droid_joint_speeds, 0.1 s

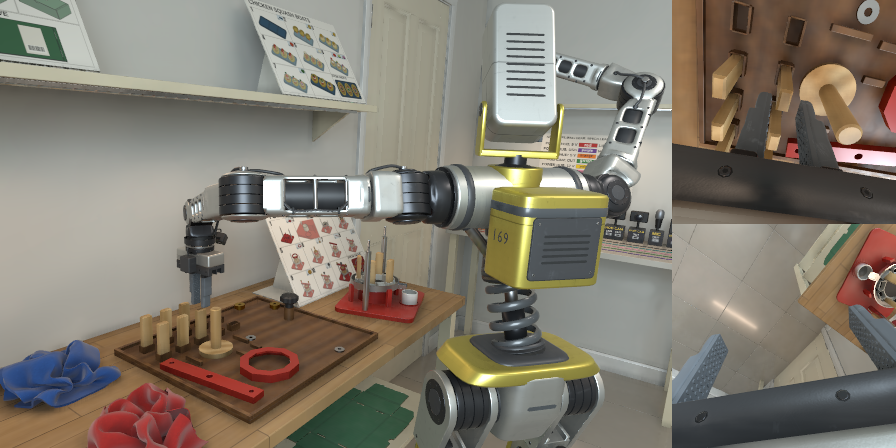R joints -21 143 52 83 -42 108 -144, 378 -244 518, 0 0 -100, 0 100 0, 110. L joints 71 92 -86 80 -87 75 -62, 325 600 114, -1 0 -100, -76 -65 0, 24. Torso joints 465. Base. Camera -788 583 522, 95 -26 -20, -26 -97 4

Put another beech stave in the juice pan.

[0.00, 0.00, 0.00, 0.00, 0.00, 0.00, 0.00, 0.00, -0.13, -0.06, -0.10, -0.06, 0.05, -0.23, -0.02, 0.78, 0.000, 0.000, 0.000, 0.00]
